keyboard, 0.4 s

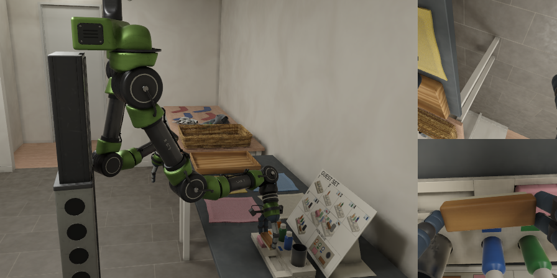R 251 742 1220, 0 100 1, -24 -1 97, 85, tips 0 -50 145, 12 52 147, -12 52 147. L -194 684 1699, 22 88 43, -92 33 -21, 126, tips 0 75 145, 12 -74 147, -12 -74 147. Base. Camera 1632, 1 28 96, 100 -3 0

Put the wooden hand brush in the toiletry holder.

R> d17 f6 s44 e3 x15
